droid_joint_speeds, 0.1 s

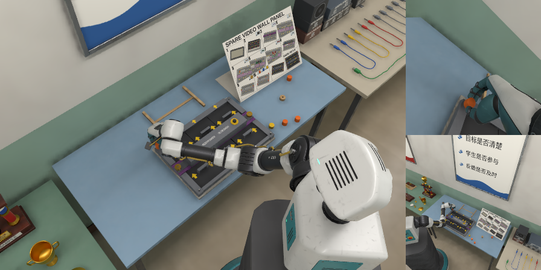R joints 19 25 72 -1 -63 42, 514 -495 69, 0 0 -100, 71 -71 0, 15, tips 15 30 124, 24 60 125, 7 60 125, -10 43 56, -22 42 51. Torso joints 437. Base. Camera 258 340 1367, 5 -57 -82, -100 -7 -1

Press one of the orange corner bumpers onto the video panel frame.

[0.00, -0.01, -0.06, -0.01, 0.05, 0.00, 1.00, 0.000, 0.000, 0.000, 0.000, 0.000, 0.000, 0.000, 0.000, 0.000, 0.000, 0.000, 0.000, 0.000, 0.000, 0.000, 0.000, 0.000, 0.000, 0.00]
